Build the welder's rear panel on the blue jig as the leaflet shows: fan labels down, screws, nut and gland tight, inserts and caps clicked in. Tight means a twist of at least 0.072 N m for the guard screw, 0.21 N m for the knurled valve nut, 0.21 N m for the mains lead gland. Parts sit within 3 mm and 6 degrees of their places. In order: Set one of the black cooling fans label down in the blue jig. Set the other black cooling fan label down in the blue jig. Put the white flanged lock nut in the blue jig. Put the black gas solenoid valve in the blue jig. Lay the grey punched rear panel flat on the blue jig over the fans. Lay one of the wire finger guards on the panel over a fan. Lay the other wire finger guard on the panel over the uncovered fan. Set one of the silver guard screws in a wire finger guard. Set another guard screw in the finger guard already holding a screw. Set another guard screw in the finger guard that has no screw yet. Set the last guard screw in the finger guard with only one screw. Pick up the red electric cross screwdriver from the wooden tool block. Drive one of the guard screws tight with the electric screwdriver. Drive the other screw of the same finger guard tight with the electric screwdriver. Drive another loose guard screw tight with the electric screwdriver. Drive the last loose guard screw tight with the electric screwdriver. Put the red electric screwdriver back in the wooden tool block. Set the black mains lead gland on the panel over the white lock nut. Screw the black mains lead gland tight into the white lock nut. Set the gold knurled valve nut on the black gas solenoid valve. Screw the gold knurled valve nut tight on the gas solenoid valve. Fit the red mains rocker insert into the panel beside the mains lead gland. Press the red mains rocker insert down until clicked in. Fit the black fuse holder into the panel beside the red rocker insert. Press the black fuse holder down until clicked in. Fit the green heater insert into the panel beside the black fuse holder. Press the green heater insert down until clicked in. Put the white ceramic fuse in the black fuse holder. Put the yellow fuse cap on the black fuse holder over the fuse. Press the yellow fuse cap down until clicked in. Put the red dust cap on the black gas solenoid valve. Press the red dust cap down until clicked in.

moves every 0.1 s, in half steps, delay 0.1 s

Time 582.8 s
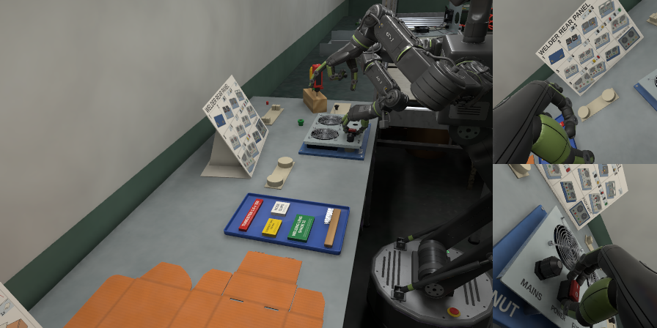C528 R591659599493588547408476532025t515528624i523568625m506567625r490543556l478542551e613594639 L564595541501600501594499465061t514494625i519469588m504368619r491467567l481466562e603574462

Ri499492498
R502498501
hold
Rt501512497
hold
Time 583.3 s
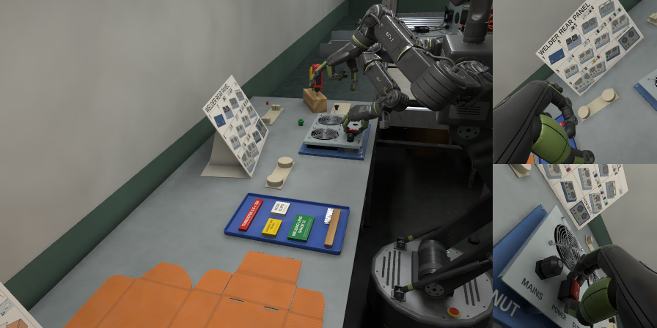C528 R591659599493588547408476532022t515529624i523567625m506566625r490543556l478542551e613594639 L564595541501600501594499465061t514494625i519469588m504368619r491467567l481466562e603574462

Rt500507498i500496499m500496499
Rt500501500i500499500m500499500
Rt500496500i500503500m500503500
Rt500495500i500505500m500505500
Rt500491500i500509500m500509500r500498504l500499503
